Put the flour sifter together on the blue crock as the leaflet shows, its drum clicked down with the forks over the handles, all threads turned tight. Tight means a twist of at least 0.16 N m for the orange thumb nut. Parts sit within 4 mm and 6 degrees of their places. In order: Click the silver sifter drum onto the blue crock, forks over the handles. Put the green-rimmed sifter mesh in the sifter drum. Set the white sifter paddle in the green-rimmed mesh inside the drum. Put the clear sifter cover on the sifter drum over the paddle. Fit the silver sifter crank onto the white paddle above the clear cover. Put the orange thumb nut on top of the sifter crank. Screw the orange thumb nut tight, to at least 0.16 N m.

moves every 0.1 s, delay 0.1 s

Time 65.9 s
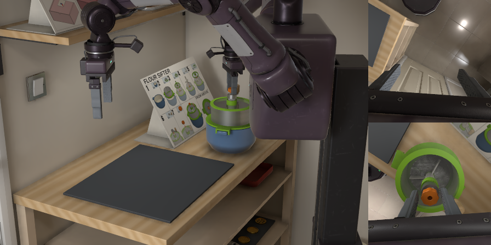C521 R547676804500600500474500597043e574563743 L452619591500600500492500400110e511539541

R502499499500495500500
R501499499500522500500
R501499499500542501495
R501499499500551501500
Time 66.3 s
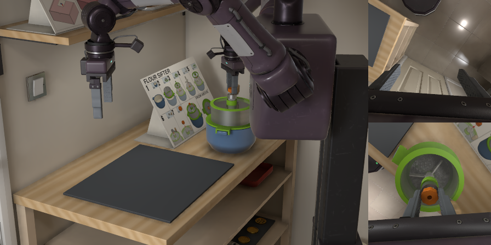C521 R547675804500600500481500598031e575564743 L452618591500600500492500400110e511539541

R501499499500554500500
R501499499501555500500e511516504
R501498498501555500500
R501498498500555500500
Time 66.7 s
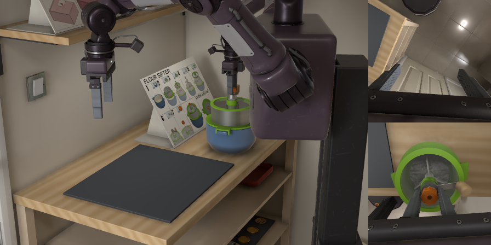C521 R547676804500600500559500581031e580570744 L452619591500600500492500400110e511539541

R501498498500555500500
R501498498500554500500
R501498498500555500500
R501498498500555500500
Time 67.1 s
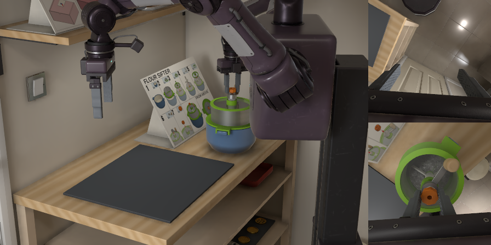C521 R547676804500600500599500511031e584574745 L452618591500600500492500400110e511539541

R501498498500555500500
R501498498500555500500
R501498498500553500510
R501498498500549499506
